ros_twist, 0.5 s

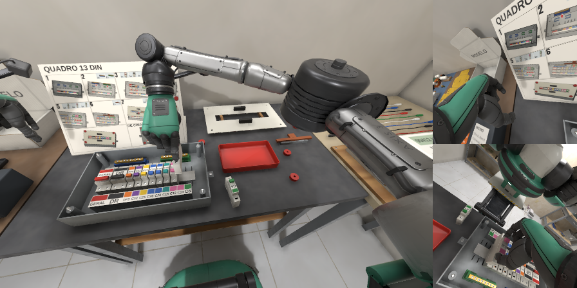R 411 46 141, -1 0 -100, -100 1 1, 23, tips 15 21 124, 15 73 125, 7 45 63, -10 43 56, -22 42 51. L 525 437 150, 0 0 -100, -82 -58 0, 32, tips 15 -14 125, 15 -79 125, 6 -44 74, -10 -40 66, -21 -39 60. Base. Head -9 38. Camera 144 -13 426, 69 -12 -72, -15 -99 2

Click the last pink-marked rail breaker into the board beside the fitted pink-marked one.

right_twist: {linear: {x: -0.001, y: -0.003, z: -0.115}, angular: {x: -0.02, y: 0.00, z: 0.00}}
right_gripper: {position: 0.008}
right_thumb: {thumb_x: 0.000, thumb_y: 0.000, thumb_z: 0.000}
right_index: {index_x: 0.000, index_y: 0.000, index_z: 0.000}
right_middle: {middle_x: 0.000, middle_y: 0.000, middle_z: 0.000}
right_ring: {ring_x: 0.000, ring_y: 0.000, ring_z: 0.000}
right_little: {little_x: 0.000, little_y: 0.000, little_z: 0.000}
left_twist: {linear: {x: 0.000, y: 0.000, z: 0.000}, angular: {x: 0.00, y: 0.00, z: 0.00}}
left_gripper: {position: 0.033}
left_thumb: {thumb_x: 0.000, thumb_y: 0.000, thumb_z: 0.000}
left_index: {index_x: 0.000, index_y: 0.000, index_z: 0.000}
left_middle: {middle_x: 0.000, middle_y: 0.000, middle_z: 0.000}
left_ring: {ring_x: 0.000, ring_y: 0.000, ring_z: 0.000}
left_little: {little_x: 0.000, little_y: 0.000, little_z: 0.000}
cmd_vel: {linear: {x: 0.000, y: 0.000}, angular: {z: 0.000}}
head: {pan: 0.00, tilt: 0.00}
